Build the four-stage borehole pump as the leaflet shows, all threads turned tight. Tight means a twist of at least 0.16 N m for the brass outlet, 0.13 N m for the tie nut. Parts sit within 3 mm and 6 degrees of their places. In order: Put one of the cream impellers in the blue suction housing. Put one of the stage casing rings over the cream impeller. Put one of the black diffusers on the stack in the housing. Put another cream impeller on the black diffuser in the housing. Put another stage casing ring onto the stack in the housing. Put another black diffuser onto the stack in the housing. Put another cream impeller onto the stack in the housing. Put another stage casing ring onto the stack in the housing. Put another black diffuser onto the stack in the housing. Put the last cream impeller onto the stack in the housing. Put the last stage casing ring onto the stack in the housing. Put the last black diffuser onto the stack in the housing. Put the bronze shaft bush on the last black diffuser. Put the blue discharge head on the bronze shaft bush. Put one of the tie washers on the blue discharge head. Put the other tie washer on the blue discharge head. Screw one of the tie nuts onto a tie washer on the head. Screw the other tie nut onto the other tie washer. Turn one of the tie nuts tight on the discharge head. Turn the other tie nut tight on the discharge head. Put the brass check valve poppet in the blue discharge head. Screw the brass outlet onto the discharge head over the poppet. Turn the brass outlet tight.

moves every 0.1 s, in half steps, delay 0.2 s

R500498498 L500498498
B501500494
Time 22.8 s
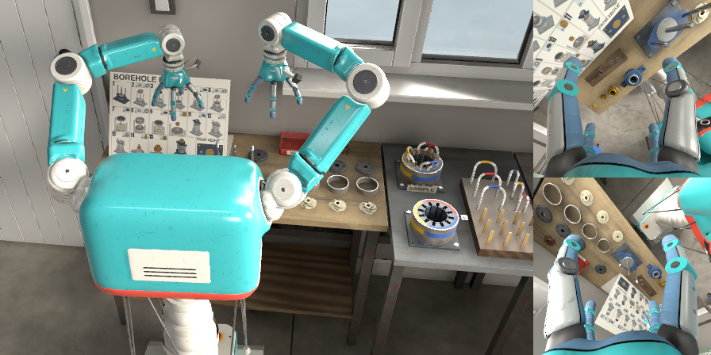C540 R509714586500600500400500505126t500427623i572500623m500572623r428500623e564675541 L436736614500600501600500496126t500573623i573500623m500427623r427500623e371696586

B504500480
L502496498 B507500461
R504496497 B509498448
R504498499 L504498501 B510497444
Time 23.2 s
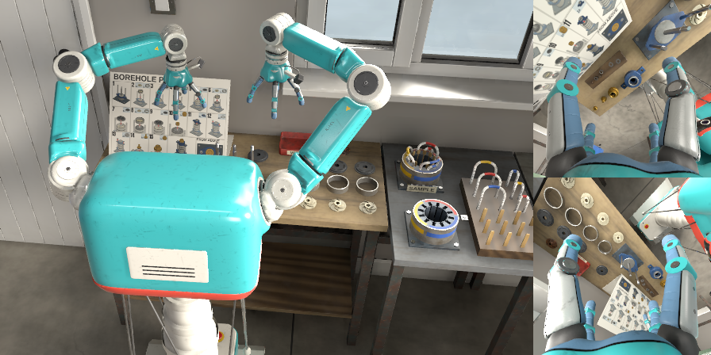C540 R510714585500600500400500507126t500427623i572500623m500572623r428500623e565675539 L438736615500600501600500494126t500573623i573500623m500427623r427500623e372696588

B509495450
B507493466
B504491485
R496496500 L495496498
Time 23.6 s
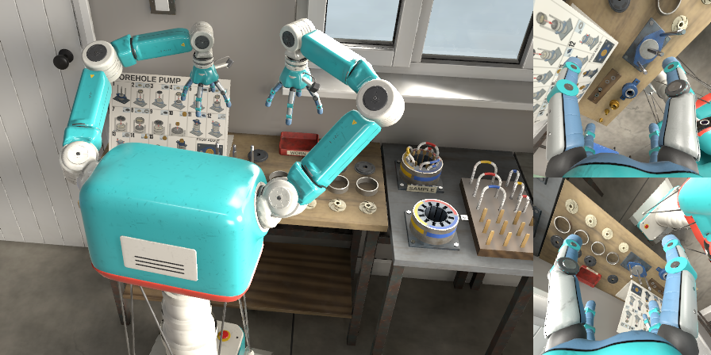C540 R524714577500600500403500525126t500427623i572500623m500572623r428500623e568675523 L458736620500600501597500475126t500573623i573500623m500427623r427500623e387696604

R497496497 L494496496
hold
hold
hold
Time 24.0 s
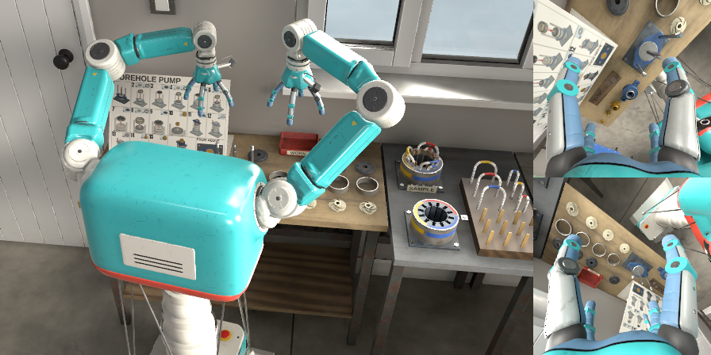C540 R524714577500600500403500526126t500427623i572500623m500572623r428500623e568675521 L459736620500600501597500475126t500573623i573500623m500427623r427500623e389696607

hold
hold
B500500500 E501497
E508479
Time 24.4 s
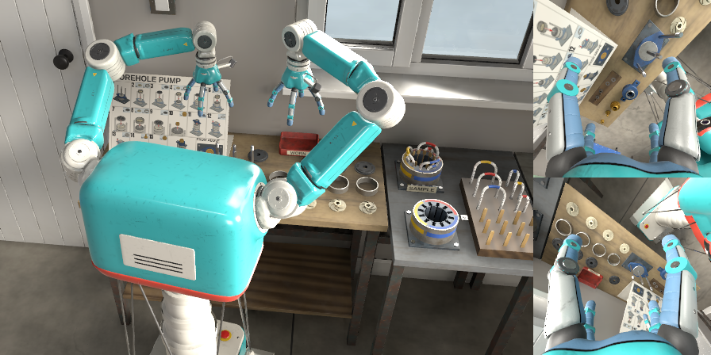C540 R524714577500600500403500526126t500427623i572500623m500572623r428500623e568675521 L459736620500600501597500475126t500573623i573500623m500427623r427500623e389696607

E518453
E526431
E527427
E520446
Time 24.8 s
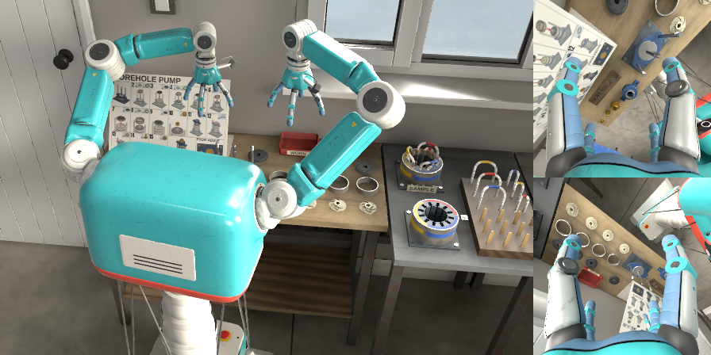C540 R524714576500600500403500526126t500427623i572500623m500572623r428500623e568675521 L459736620500600501597500475126t500573623i573500623m500427623r427500623e389696606

hold
hold
hold
hold
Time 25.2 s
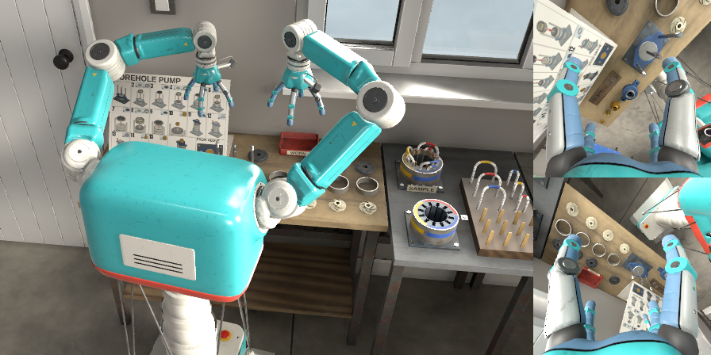C540 R524714577500600500403500526126t500427623i572500623m500572623r428500623e568675521 L459736620500600501597500475126t500573623i573500623m500427623r427500623e389696607

hold
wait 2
R500498500
R499498504504500501500
R499500511506502500500
